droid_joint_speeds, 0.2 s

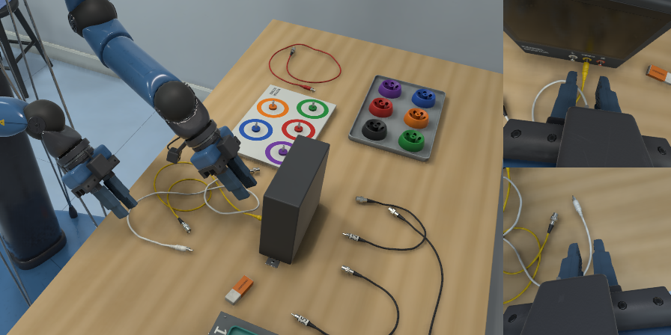R joints -40 -11 97 -25 -48 37, 447 3 83, 68 17 -71, 23 -97 0, 18. L joints -11 5 86 -22 -55 35, 600 187 103, 64 19 -75, 29 -96 0, 26. Torso joints 818. Base. Camera 1046 -364 846, -44 57 -70, 76 64 4

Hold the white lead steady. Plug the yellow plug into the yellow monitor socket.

[-0.13, -0.22, 0.47, 0.00, -0.28, 0.02, 0.80, -0.09, -0.19, 0.50, 0.02, -0.32, -0.04, 0.72, 0.000, 0.000, 0.000, 0.00]
